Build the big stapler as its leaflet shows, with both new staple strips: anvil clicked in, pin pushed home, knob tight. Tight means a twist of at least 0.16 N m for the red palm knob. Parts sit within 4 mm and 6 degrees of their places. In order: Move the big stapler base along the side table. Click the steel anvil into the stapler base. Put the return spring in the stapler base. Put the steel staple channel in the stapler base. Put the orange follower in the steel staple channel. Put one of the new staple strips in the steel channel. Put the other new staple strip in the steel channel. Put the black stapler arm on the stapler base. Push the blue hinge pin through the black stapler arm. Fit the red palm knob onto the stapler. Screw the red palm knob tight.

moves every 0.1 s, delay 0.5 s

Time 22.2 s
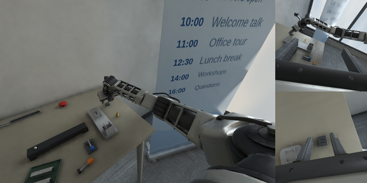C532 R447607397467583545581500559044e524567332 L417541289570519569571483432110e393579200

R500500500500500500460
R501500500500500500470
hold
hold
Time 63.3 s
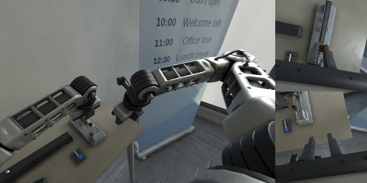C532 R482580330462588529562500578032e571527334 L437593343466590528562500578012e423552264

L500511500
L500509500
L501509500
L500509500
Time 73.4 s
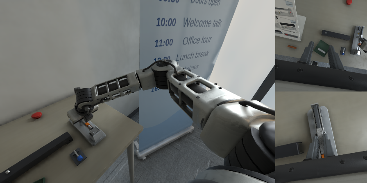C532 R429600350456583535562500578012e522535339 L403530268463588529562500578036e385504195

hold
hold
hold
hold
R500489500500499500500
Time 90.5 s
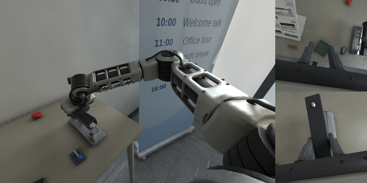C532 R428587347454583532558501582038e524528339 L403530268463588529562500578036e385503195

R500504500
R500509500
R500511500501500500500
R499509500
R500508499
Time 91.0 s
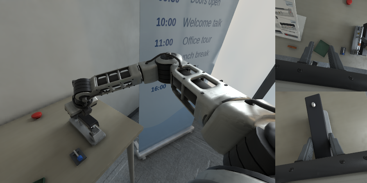C532 R430591349456583534562501578038e524530339 L403530268463588529562500578036e385503195

R501508499
R501507499
R501506500
R501506500
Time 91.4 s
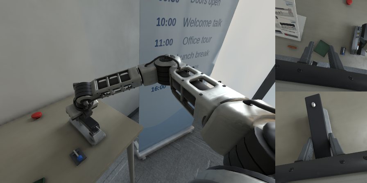C532 R430594349456583535562500578038e523531339 L403530268463588529562500578036e385503195

R501506500
R500504499
R500501499
hold
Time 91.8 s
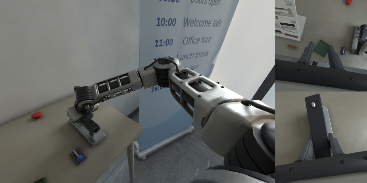C532 R430598349456583535562500578038e523533339 L403530268463588529562500578036e385503195

hold
R501501500499500500511
hold
hold
hold
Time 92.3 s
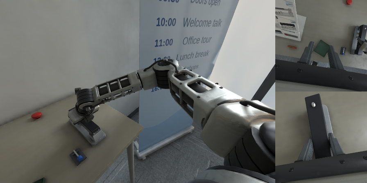C532 R430600349456583535562500578038e523535339 L403530268463588529562500578036e385503195

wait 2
R499488500e500491500 L506507506
R500475499e502484500 L513516513501500501500
R501462500e505480500 L519526520
R502454499500500499500e506477499 L523531524501500501500
R503447498500500499500e506473498 L526534526
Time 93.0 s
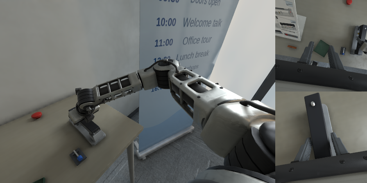C532 R430600349456583534562501578049e523535339 L403530268463588529562500578036e385503195

R507447496 L526536526501500501500
R511447494499500499500 L526537526501500501500
R515450492 L526536525501500501500
R520452489499500498500 L525536525
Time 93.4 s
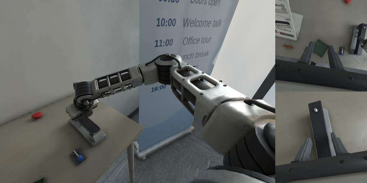C532 R430591349456583534562500578049e524529339 L408537273462588530562500578036e386503201

R524455486 L524537525502500501500
R528458484499500499500e523479494 L524538525
R533462482499500499500 L524538524501501501500
R537466479499500498500 L523539523501501501500
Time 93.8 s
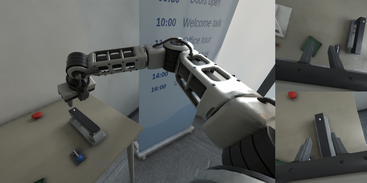C532 R433567347457584534562500578049e528519338 L420553284460587531562501579036e388504218

R539470478 L522540522501500501500e521519533
R540474477499500499500 L519542519501500501500e522521530
R542477476498500499500 L516542516e518523524
R543480475498501498500 L510535510501500500500
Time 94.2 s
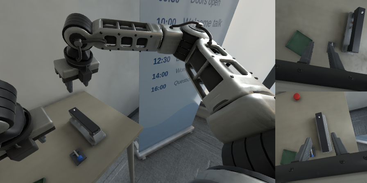C532 R443547341458585533562500578049e537509336 L430569295459585532562500579036e395509237

R544483475 L504525505
R545486474499500498500 L501513502
R546489474
R545497475
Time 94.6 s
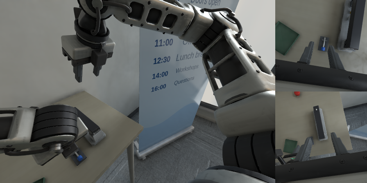C532 R460533331459585532562500579049e550504334 L440587305457584533562501579036e404518251

R541506477499500498500
R527514485e522509492
R513518493
R505513497
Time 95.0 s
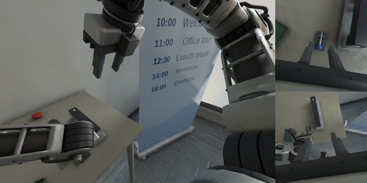C532 R479526320461587531562500578049e563503330 L443599308457584533562500579036e408525256

R501505499499501500500
hold
hold
hold
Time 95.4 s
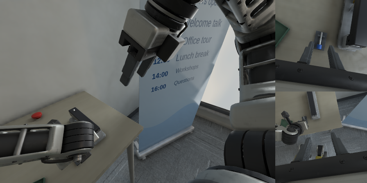C532 R496527311462587531562499579049e575507326 L442598308457584534562500579036e408525256

hold
L500510499
L501520499
L501522499
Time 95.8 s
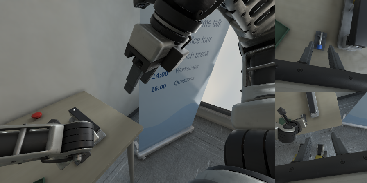C532 R497530310462588530562500578049e577509326 L442598308457584533562500579036e408525256

L500519499
L500517500
L501516500
L501509500
hold
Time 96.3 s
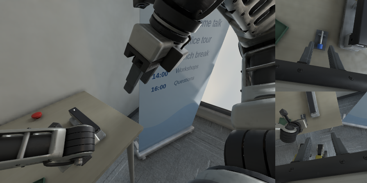C532 R497530310462588530562500578049e577509326 L443602308457584533562500579036e408528257

hold
L499500500500500500464
hold
hold
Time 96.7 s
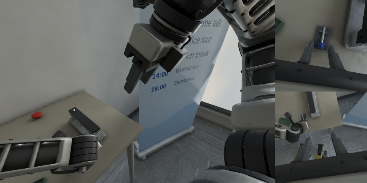C532 R497530310462588530562500578049e577509326 L443610308457584533562500579036e409533258

hold
hold
hold
L500491500500503500500
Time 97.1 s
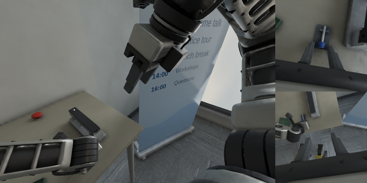C532 R497530310462588530562500578049e577509326 L443611307457584533562500579019e409533258

L501484501500507500500
L501485502500512500500
L501490503500516500500e492486492
L500493504500519500500
L499494504501519500500
L499495504500519500500
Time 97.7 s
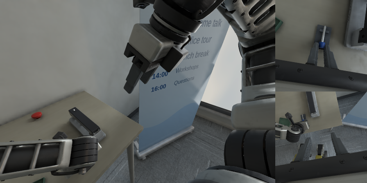C532 R497530310462588530562500578049e577509326 L443609307458584534563500577015e408532257

L499495504500519500500
L498495505500519500500
L498496505500519500500e489491486
L498496505500519500500e491490487
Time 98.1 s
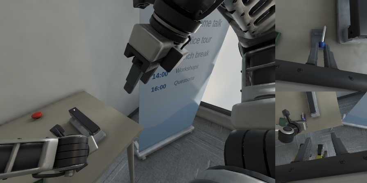C532 R497531310462588530562500578049e577509326 L443604309467584543579500561015e404527254

L498497504500519500500
L497497504500519500500
L496498504500519500500
L497498505500519500500
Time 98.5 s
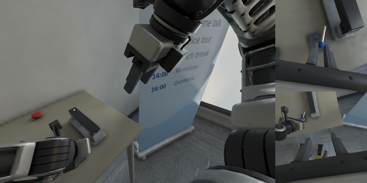C532 R497531310462588530562500578049e577509326 L442602311480584551593500536015e399524248

L498498505500519500500e498490493
L497499504500519500500e500488495
L497499503500519500500e500490496
L497499504500519500500e496499494
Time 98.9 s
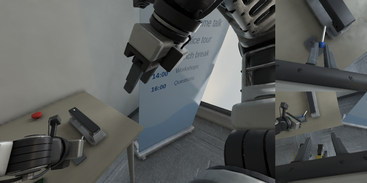C532 R497530310462588530562500578049e577509326 L441601313498584554600500504015e394520241

L497499504500519500500e494508494
L497501503500519500500
L497501503501519500500
L497504502500515500500
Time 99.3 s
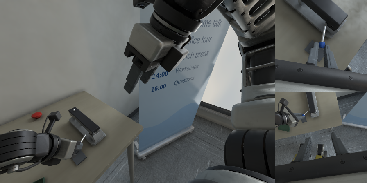C532 R497530310462588530562500578049e577509326 L440600314511584553598500479015e393517238

L498505502500511500500
L499504501
L499501500500502501500
L500500500
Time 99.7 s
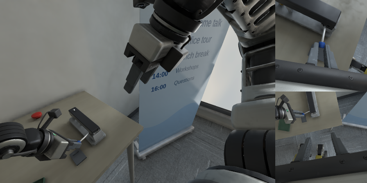C532 R497530310462588530562500578049e577509326 L439600316526584548588500453015e391518236

hold
hold
L501500502
L503500503
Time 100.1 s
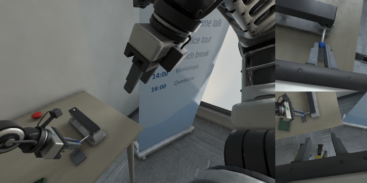C532 R497530310462588530562500578049e577509326 L438602317534584543579499439015e389525235

L505500503500501500500
L505500504
L504500504
L504500504
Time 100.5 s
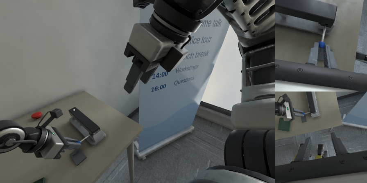C532 R497530310462588530562500578049e577509326 L438602317533584543579500438015e389525235

L504500505
L504500505
L504500504
L503500504
